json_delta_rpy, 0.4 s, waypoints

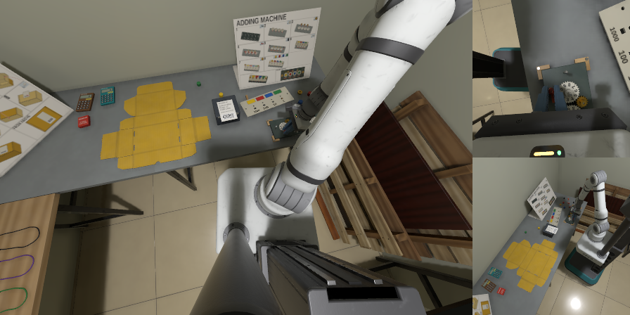R 366 -92 48, -4 31 -95, 100 10 -1, 11. Base. Camera -21 149 696, 36 -1 -93, -1 -100 0

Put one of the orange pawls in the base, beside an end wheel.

{"arm": {"position": {"x": -0.1, "y": -0.1, "z": -3.7}, "grip": 0.00}}
